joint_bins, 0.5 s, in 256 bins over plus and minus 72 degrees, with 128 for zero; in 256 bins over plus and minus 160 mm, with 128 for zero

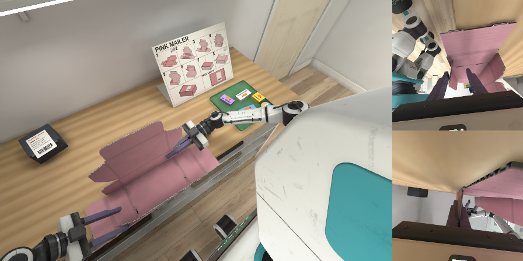R joints 67 49 -96 85 -9 43 -110, 502 -52 45, 11 97 -24, -99 11 1, 2. L joints 25 54 -19 99 108 -89 108, 408 215 51, -8 -77 -64, 99 -11 0, 55. Torso joints 293. Base. Camera 189 92 744, 40 -38 -84, -65 -76 3

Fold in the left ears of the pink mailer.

128 128 128 127 128 129 128 0 142 112 115 129 120 126 137 109 128 128 128 128
